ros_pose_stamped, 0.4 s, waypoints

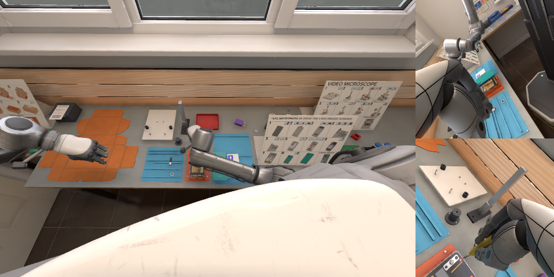R 506 -72 125, 2 -2 -100, 100 7 2, 4, tips 17 38 134, 26 58 135, 8 59 135, -11 38 70. L 452 300 272, -6 -16 -98, 31 94 -17, 0, tips 23 -48 87, 19 -52 135, 6 -47 80, -11 -44 71. Base. Head -18 60. Camera 119 -19 829, 47 -16 -87, -31 -95 0
right_pose: {position: {x: 0.5063, y: -0.0717, z: 0.1253}, orientation: {x: 0.683, y: 0.730, z: 0.001, w: 0.014}}
right_gripper: {position: 0.0044}
right_thumb: {thumb_x: 0.0165, thumb_y: 0.0379, thumb_z: 0.1336}
right_index: {index_x: 0.0258, index_y: 0.0582, index_z: 0.1349}
right_middle: {middle_x: 0.0077, middle_y: 0.0589, middle_z: 0.1354}
right_ring: {ring_x: -0.0108, ring_y: 0.0379, ring_z: 0.0703}
left_pose: {position: {x: 0.4517, y: 0.2998, z: 0.2725}, orientation: {x: -0.157, y: -0.984, z: 0.086, w: 0.015}}
left_gripper: {position: 0.0000}
left_thumb: {thumb_x: 0.0225, thumb_y: -0.0478, thumb_z: 0.0865}
left_index: {index_x: 0.0188, index_y: -0.0522, index_z: 0.1347}
left_middle: {middle_x: 0.0062, middle_y: -0.0467, middle_z: 0.0799}
left_ring: {ring_x: -0.0107, ring_y: -0.0435, ring_z: 0.0711}
base: {forward: 0.0000, left: 0.0000, turn_left: 0.000}
head: {pan: -0.315, tilt: 1.046}

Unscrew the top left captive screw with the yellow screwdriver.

right_pose: {position: {x: 0.5045, y: -0.0713, z: 0.1195}, orientation: {x: 0.683, y: 0.730, z: 0.001, w: 0.019}}
right_gripper: {position: 0.0000}
right_thumb: {thumb_x: 0.0196, thumb_y: 0.0551, thumb_z: 0.1276}
right_index: {index_x: 0.0236, index_y: 0.0497, index_z: 0.1316}
right_middle: {middle_x: 0.0063, middle_y: 0.0479, middle_z: 0.1299}
left_pose: {position: {x: 0.4512, y: 0.3001, z: 0.2727}, orientation: {x: -0.157, y: -0.984, z: 0.086, w: 0.015}}
left_thumb: {thumb_x: 0.0230, thumb_y: -0.0478, thumb_z: 0.0866}
left_index: {index_x: 0.0182, index_y: -0.0523, index_z: 0.1348}
left_middle: {middle_x: 0.0062, middle_y: -0.0467, middle_z: 0.0798}
left_ring: {ring_x: -0.0106, ring_y: -0.0435, ring_z: 0.0710}
head: {pan: -0.313, tilt: 1.046}
